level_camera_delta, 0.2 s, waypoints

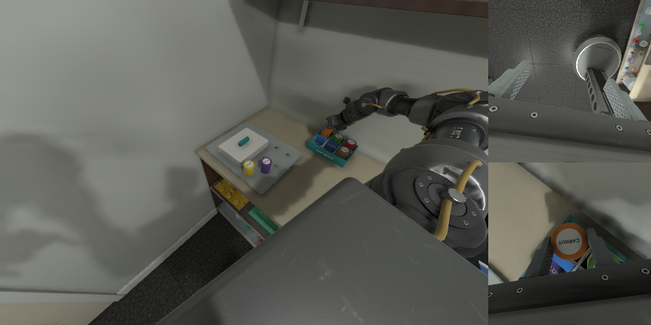R 445 537 693, -5 83 56, 99 0 10, 49. L -467 265 -87, 0 100 0, 83 0 56, 110. Base. Head -34 50. Camera 633, 0 77 64, 100 0 0

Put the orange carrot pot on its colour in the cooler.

R500520499500500500496 L500500499 B500500500
